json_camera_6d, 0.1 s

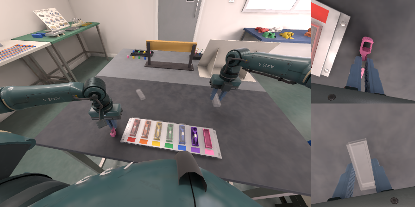R 311 -30 572, 0 70 71, 99 11 -11, 30. L -193 100 509, 1 70 72, -100 3 -2, 8. Base. Head 13 46. Camera 468, 0 -70 -72
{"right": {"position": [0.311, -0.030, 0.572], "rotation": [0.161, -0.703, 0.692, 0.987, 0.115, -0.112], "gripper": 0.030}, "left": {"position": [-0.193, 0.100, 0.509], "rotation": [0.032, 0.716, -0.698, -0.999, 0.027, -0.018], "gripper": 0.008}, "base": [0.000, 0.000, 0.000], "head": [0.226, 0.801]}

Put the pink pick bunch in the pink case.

{"right": {"position": [0.311, -0.030, 0.572], "rotation": [0.161, -0.704, 0.692, 0.987, 0.115, -0.112], "gripper": 0.021}, "left": {"position": [-0.186, 0.082, 0.489], "rotation": [0.058, 0.715, -0.697, -0.998, 0.046, -0.036], "gripper": 0.000}, "base": [0.000, 0.000, 0.000], "head": [0.227, 0.801]}
